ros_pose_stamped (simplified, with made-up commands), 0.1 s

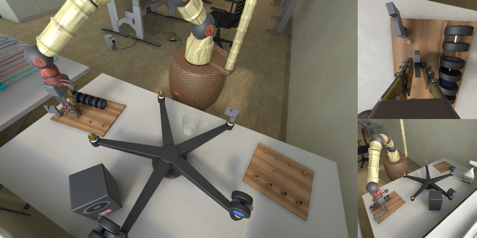R 746 -192 59, -1 0 -100, -85 -52 1, 22. Base. Camera 790 539 679, -48 -41 -78, -70 71 6
pose: {position: {x: 0.7461, y: -0.1922, z: 0.0593}, orientation: {x: 0.872, y: -0.489, z: -0.004, w: 0.001}}
gripper: {position: 0.0218}
base: {forward: 0.0000, left: 0.0000, turn_left: 0.000}

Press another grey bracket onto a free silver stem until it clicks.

pose: {position: {x: 0.7465, y: -0.1924, z: 0.0560}, orientation: {x: 0.872, y: -0.489, z: -0.002, w: 0.000}}
gripper: {position: 0.0213}
base: {forward: 0.0001, left: -0.0001, turn_left: 0.000}
